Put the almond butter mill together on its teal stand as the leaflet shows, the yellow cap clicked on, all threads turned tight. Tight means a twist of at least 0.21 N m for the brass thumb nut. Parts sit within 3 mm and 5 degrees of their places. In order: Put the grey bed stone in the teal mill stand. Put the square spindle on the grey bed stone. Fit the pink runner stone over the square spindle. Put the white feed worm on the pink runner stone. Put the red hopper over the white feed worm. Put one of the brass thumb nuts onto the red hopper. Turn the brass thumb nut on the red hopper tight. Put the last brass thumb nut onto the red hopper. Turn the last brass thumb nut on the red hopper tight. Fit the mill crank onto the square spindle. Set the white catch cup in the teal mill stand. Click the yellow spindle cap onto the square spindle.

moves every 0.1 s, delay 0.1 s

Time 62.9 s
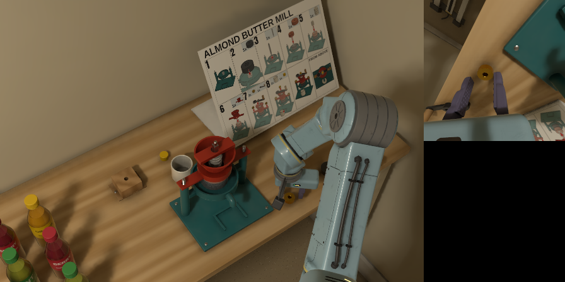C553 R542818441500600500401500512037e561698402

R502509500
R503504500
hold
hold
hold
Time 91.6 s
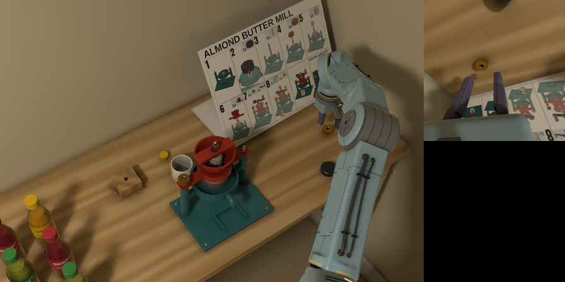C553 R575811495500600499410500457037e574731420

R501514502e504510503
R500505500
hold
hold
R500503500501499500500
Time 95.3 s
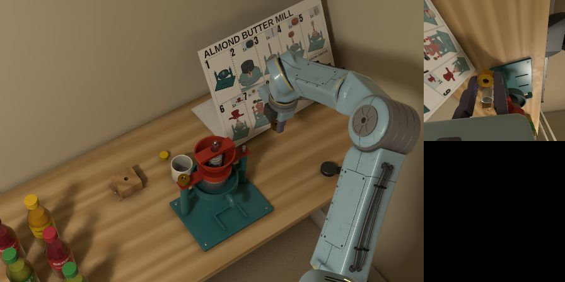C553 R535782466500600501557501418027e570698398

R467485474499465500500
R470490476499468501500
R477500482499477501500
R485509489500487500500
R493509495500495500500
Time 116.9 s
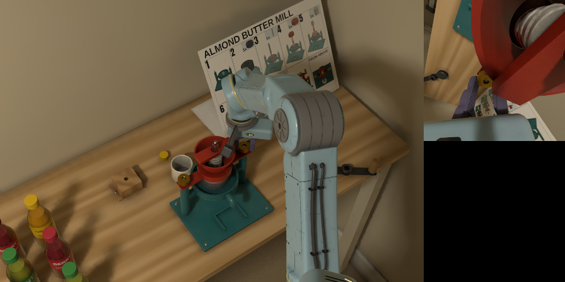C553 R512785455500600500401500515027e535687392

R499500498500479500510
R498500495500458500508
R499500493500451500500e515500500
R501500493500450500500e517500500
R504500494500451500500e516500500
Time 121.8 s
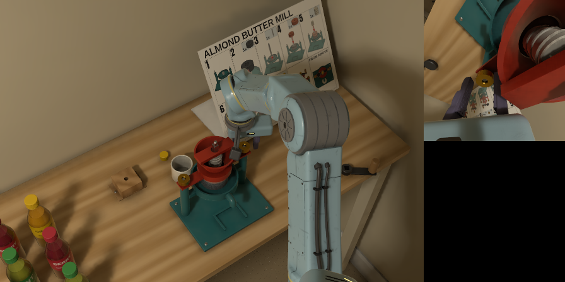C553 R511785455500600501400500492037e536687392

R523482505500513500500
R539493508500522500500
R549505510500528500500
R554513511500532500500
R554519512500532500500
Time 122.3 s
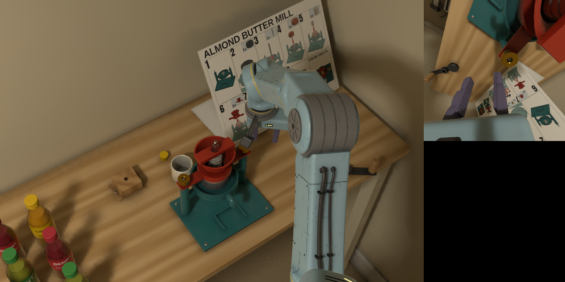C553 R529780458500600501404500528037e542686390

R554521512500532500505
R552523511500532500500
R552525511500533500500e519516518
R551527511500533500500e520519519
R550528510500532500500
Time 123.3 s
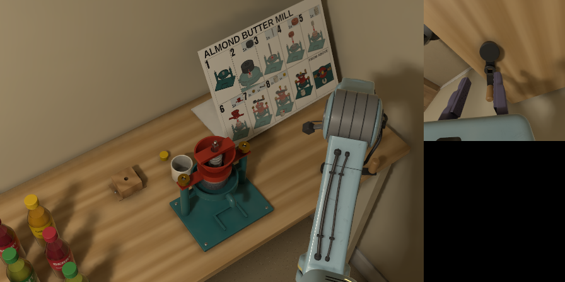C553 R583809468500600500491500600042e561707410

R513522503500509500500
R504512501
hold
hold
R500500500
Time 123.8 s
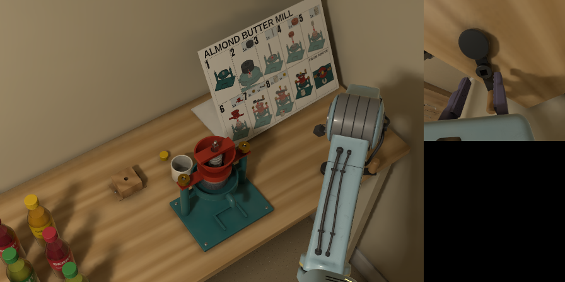C553 R588817469500600500504500600042e563712413

R500501500
R499504500501501500500
R499508500501501499500
R499512501
R499514500500500500495
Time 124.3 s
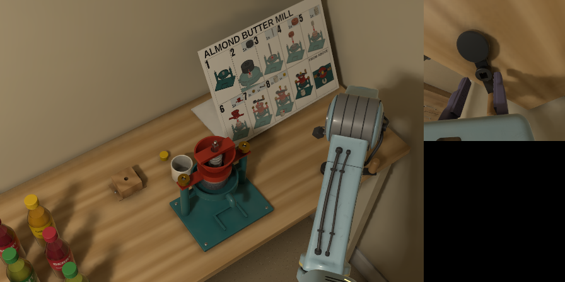C553 R588820469501600501504499600042e563713414

R500511498
R500505496
R500501497
hold
hold
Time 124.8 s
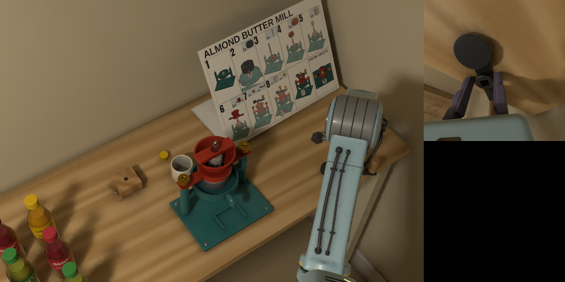C553 R588823468500600501504499600037e563714415

R500500499500500500463
hold
R500500500
hold
hold
hold
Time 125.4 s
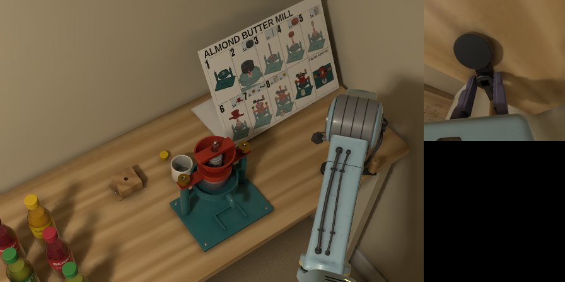C553 R588823468500600501504499600029e563714415

hold
hold
R497486499500499500500
R493472498500498500500
R482461495500496500500
R472457493500493500500e483468478
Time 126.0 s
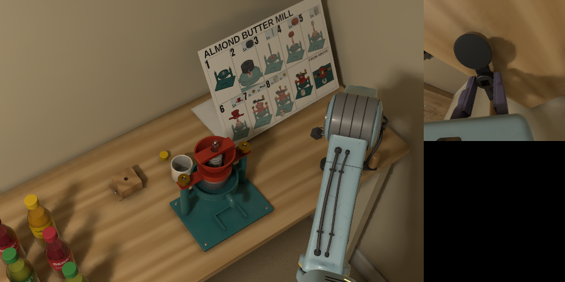C553 R586815467500600501502499600029e562710412

R464456490500491500500e481467475
R460457489500491500500e478469474
R456458489499491500500e476471473
R456460488499491500500
R455462488500491500500
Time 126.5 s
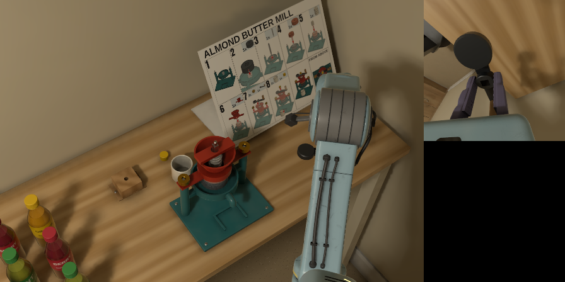C553 R562790461500600501484499599029e547691396

R453462487500491500500
R453463487499491500500
R454465487499491500500
R451466487500490500500
R450467487500490500500
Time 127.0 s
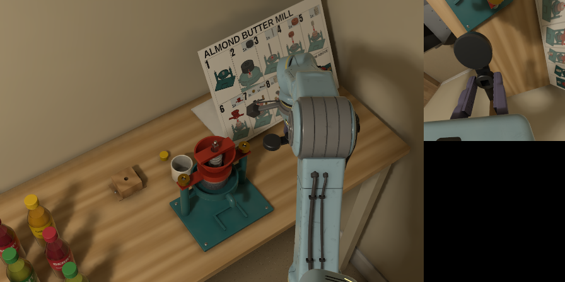C553 R536770455500600501467499594029e536681382

R450469487500491500500
R449471486500491500500
R447474486500491500500
R446479486500491500500
R451490487500492501500
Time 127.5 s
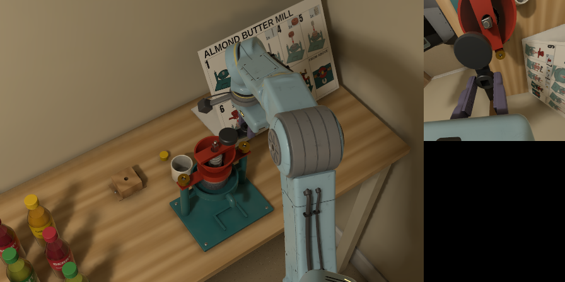C553 R510756449500600501453499588029e530677374

R461501489500493501500
R476512493500495500500
R489518497
R497513499
hold
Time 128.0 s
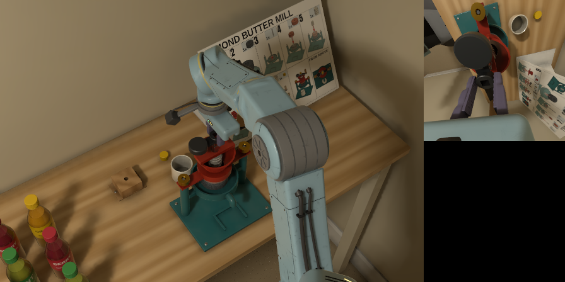C553 R495760445500600501445499584029e524678374

R500500500
hold
hold
R500500501e504501503
R499501501499499501500e503501504
R499503501e501501503
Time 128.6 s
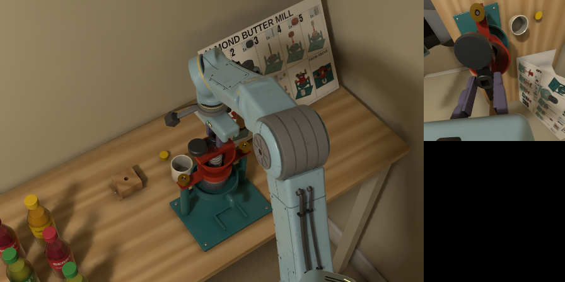C553 R495761445499600501445499583029e525678376

R499504500
R500505500
R500505500
R500505499
R500505499
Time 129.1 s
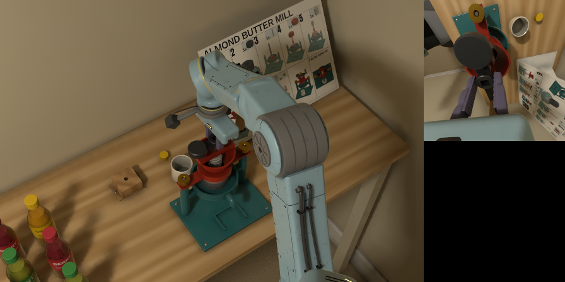C553 R495763445499600501444499583029e524679377

R500506500
R500506500
R500505500
R500505500
R500505500
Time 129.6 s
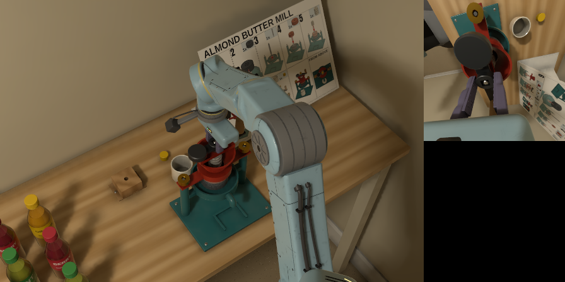C553 R495767445499600501445499583029e524680378

R501505499
R501505499
R500505500
R500503500
hold
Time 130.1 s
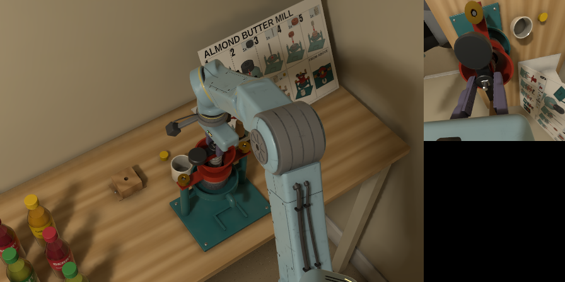C553 R495769445499600501445499583029e524680378

hold
R500500500
hold
hold
hold
R500500500500500500513
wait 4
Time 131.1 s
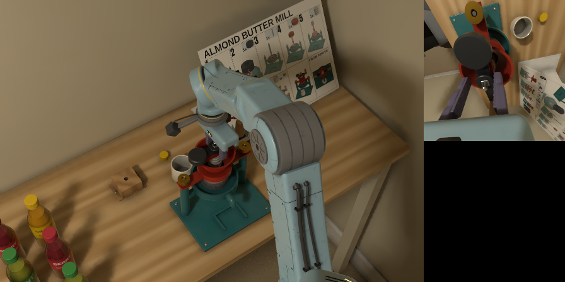C553 R495769445499600501445499583042e524680378

hold
R499500502
R498498504
R497487504
R496474504
R489469512
R480474523501502499500
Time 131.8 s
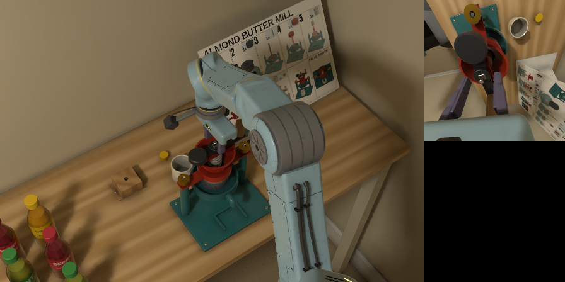C553 R493761447499600501445499583042e523680378

R470490532502513495500
R463506535504524492500
R463526531505530489500
R470539524504529489500
R477549517503521492500
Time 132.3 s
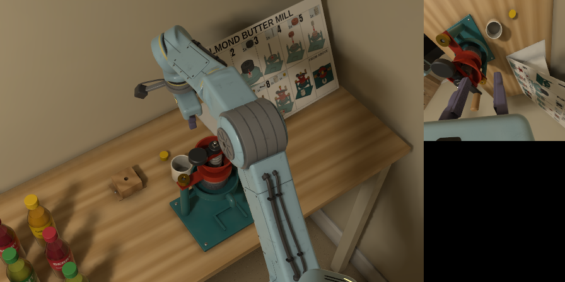C553 R477763464513599503477500597042e504696393

R484555512502512495527
R492557507501506498500
R498559505e492523517
R503553503
R506545501
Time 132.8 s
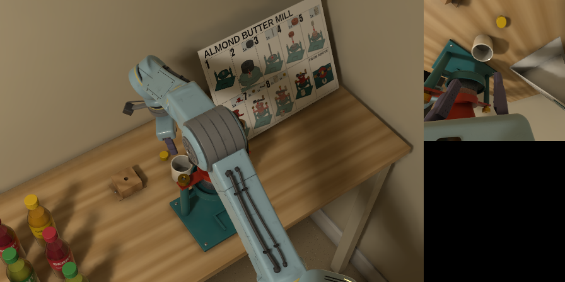C553 R472793469520598502494499600069e496710403

R505534500
R504525500
R503513501
R501504500
hold
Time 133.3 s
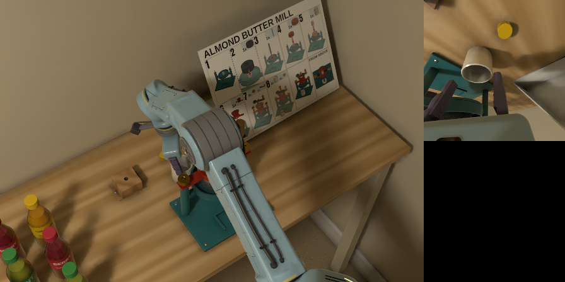C553 R474807470520598502494499600069e495715406

hold
R501503500
R502507500500500499500
R503514500
R504518500500500500495
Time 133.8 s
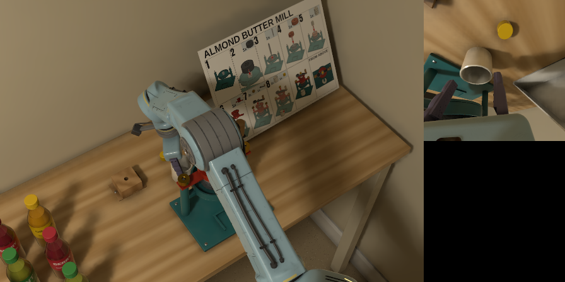C553 R475808470520598502494499600069e495715406

R504514498
R502506496
hold
R500500499
hold
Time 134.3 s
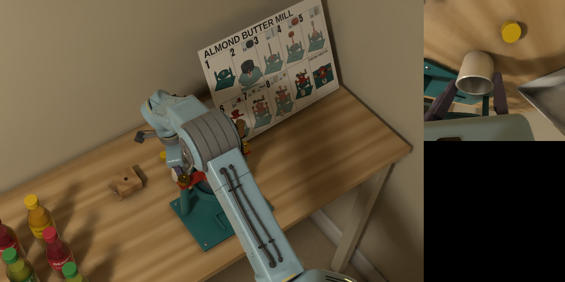C553 R476814468520598502494499600064e494717407

R499500500500500500460
R500500500500500500460
R500500500500500500460
R500500500500500500490
R500500500500500500490
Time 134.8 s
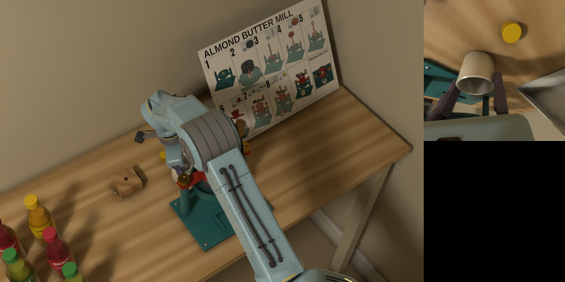C553 R476814468520598502494499600057e494717407

R500500500500500500490
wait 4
R496487496
R491476488
R482475472
R476483458e492477473
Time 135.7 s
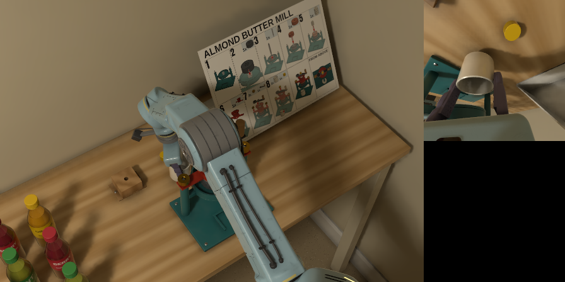C553 R473807465520598502494499600057e493711401

R474488447e491476468
R479492443500498500500e491476467
R487497445500491500500e495477469
R495500452500483499500e500479474
R502502461499474499500
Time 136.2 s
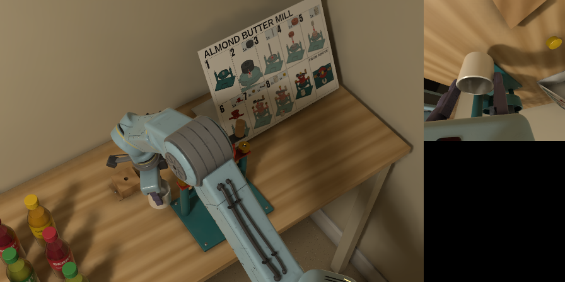C553 R462803437520598505484498599057e489698385

R505502468499467500500
R509502471500464500500
R512502474500465500500
R516503476499464499500
R519504478500464499500
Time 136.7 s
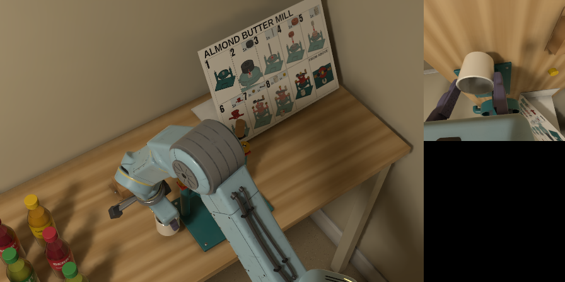C553 R466805420514598516429498570057e495689376

R522504480500464500500
R524504482500464500500
R526504485500463499500
R526504488500464499500
R529504492500464500500
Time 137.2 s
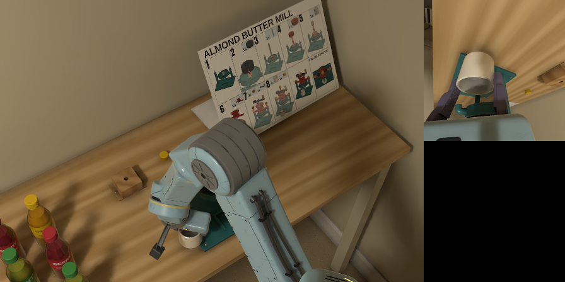C553 R478807410501598522400499508057e502683373

R529504496500466500500
R527504501500475499500
R523503505500487499500
R514502505500495499500
hold
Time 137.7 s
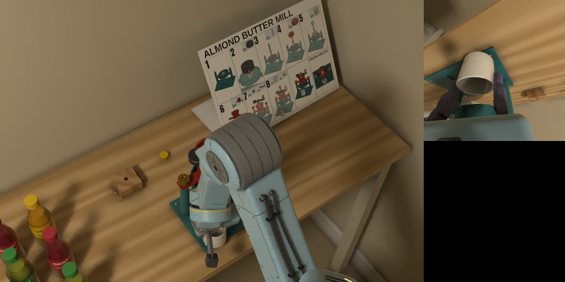C553 R492809409492598520407500463057e507682375

R500500500500500500500
hold
hold
R508500510
R517501519
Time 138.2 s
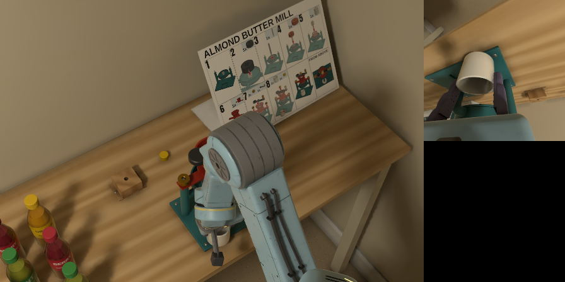C553 R492809410492598520407500462057e509683376

R522501522
R520500518
R514500516
R513499519501501498500
R504499516e515504510
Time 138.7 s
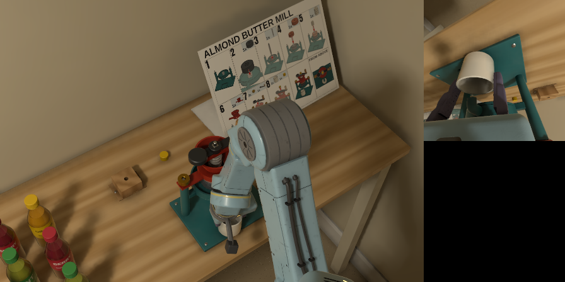C553 R502810419491598520407499463057e522684385

R496500510e513504510
R496501507
R498502503
R499504501
R499505501
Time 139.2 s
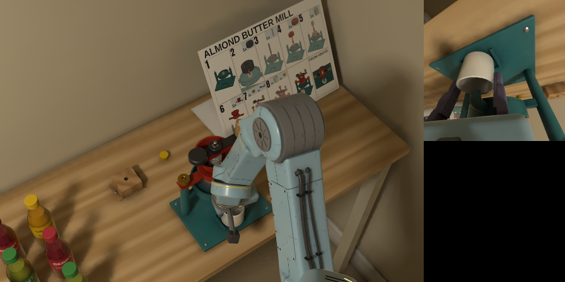C553 R502811423492598520407500463057e524686388

R500504500
hold
hold
R500502500
R501502499
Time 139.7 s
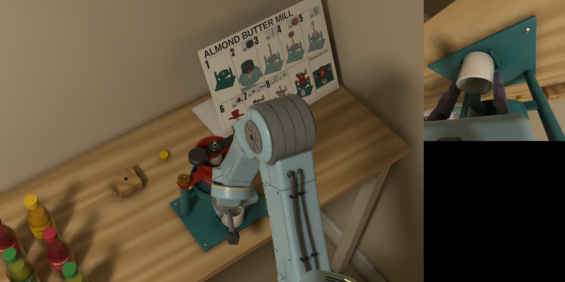C553 R501811423492598521407500462057e522686388

hold
hold
R500500500500500500500
hold
hold
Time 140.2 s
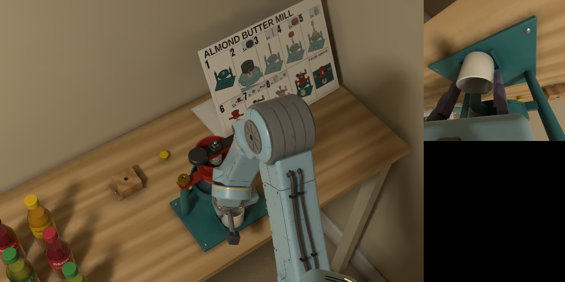C553 R501812423492597521407500462057e522686388

hold
R500500500500500500512
hold
hold
hold
hold
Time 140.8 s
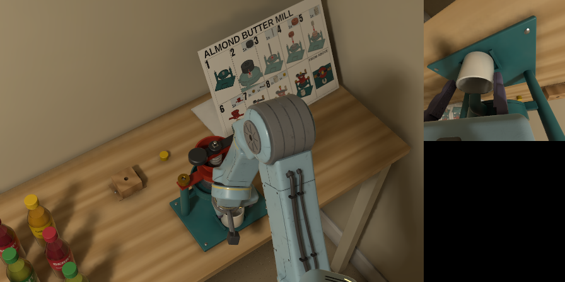C553 R501812423492597521407500462069e522686388

hold
R498500499
R497498497
R499486495
R502473494499500500500e538486488
R503462494e540482478
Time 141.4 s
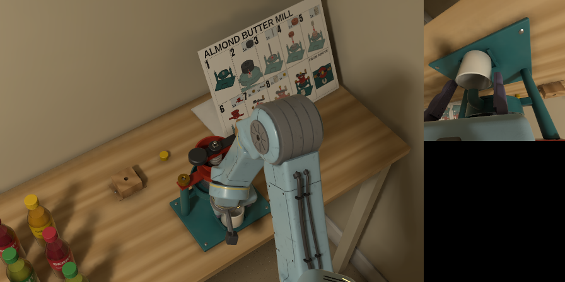C553 R501805422492598520407500463069e530682384

R501457493498500499500e531480469
R500451495498500499500e526480462
R498445498497500499500
R493439504497500499500
R486441512497500499500
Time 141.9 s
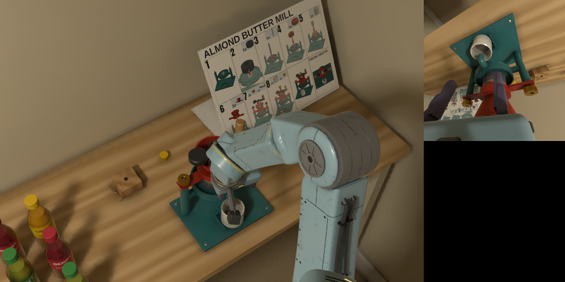C553 R500777420494598517407500463069e541672364

R479446521497499499467
R471457533497499499500
R466473542497500499500
R462492548497500499500
R461506550498500499500e483531562
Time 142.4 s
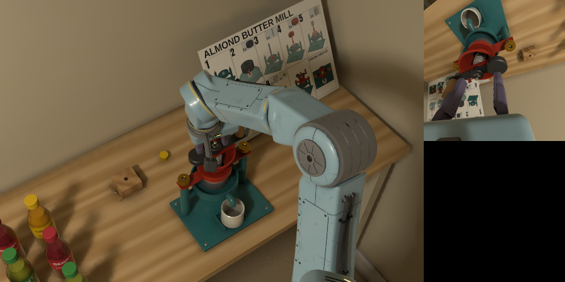C553 R485758438495599511407500462037e538677376

R462520549498500499500
R465531547498500499500
R468539542498500499500
R471545537498501499500
R475551533498501499500
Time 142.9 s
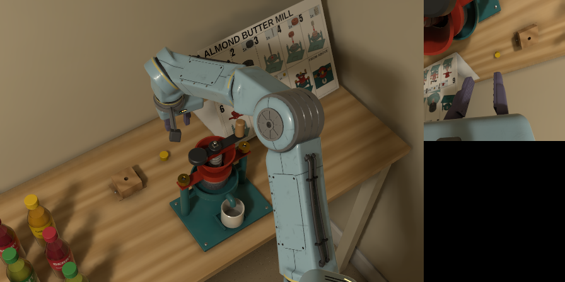C553 R468774462497600506407499462036e525699404

R478557529499500499500
R482561524499500499500e478549530
R487561518498500499500e482547526
R491557512498500499500e485541520
R495550507499500499500e489534514
